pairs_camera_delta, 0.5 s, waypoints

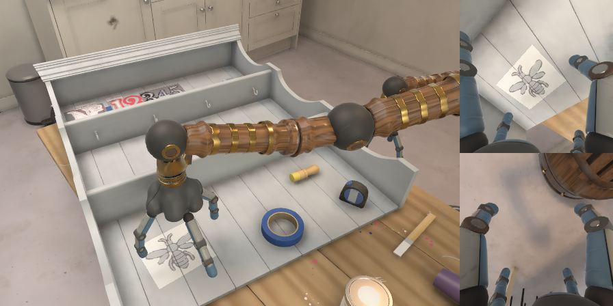R 594 -19 1492, 0 77 64, -79 40 -47, 195, tips 0 -110 179, 109 0 179, 0 109 179, -109 0 179. L -121 192 885, 0 77 64, 82 -37 44, 175, tips 0 98 179, 146 0 157, 0 -97 179, -146 0 157. Camera 1489, 0 -77 -64

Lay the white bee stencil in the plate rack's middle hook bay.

R: position x=+0 y=+1 z=+1 | L: position x=-3 y=+16 z=+13 rotation rx=-0.1 ry=-0.4 rz=-0.4 grip=+1 thumb thumb_x=+0 thumb_y=+0 thumb_z=+1 index index_x=-1 index_y=+0 index_z=+1 middle middle_x=+0 middle_y=-1 middle_z=-1 ring ring_x=+1 ring_y=+0 ring_z=+1
